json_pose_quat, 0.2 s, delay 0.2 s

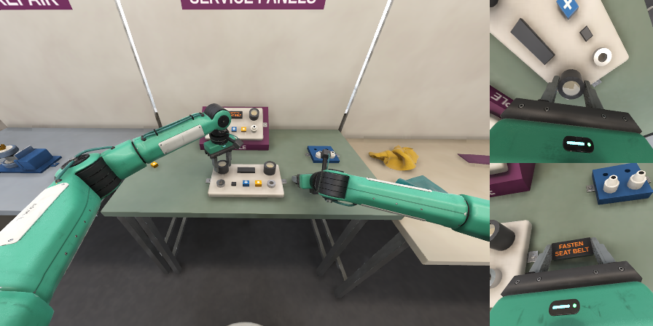R 637 -240 16, 77 4 -64, 6 -100 1, 77. L 669 89 54, -1 0 -100, -62 78 1, 48. Base. Head 0 40. Camera 140 -1 514, 76 0 -64, 0 -100 0
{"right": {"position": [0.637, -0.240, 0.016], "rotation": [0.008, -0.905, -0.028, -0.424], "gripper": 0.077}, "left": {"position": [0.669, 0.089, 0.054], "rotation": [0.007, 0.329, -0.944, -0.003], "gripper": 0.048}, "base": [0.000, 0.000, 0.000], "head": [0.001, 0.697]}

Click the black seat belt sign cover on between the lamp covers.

{"right": {"rotation": [0.008, -0.905, -0.029, -0.424], "gripper": 0.067}, "left": {"position": [0.671, 0.089, 0.054], "rotation": [0.004, -0.116, -0.993, 0.005], "gripper": 0.039}, "head": [-0.001, 0.697]}
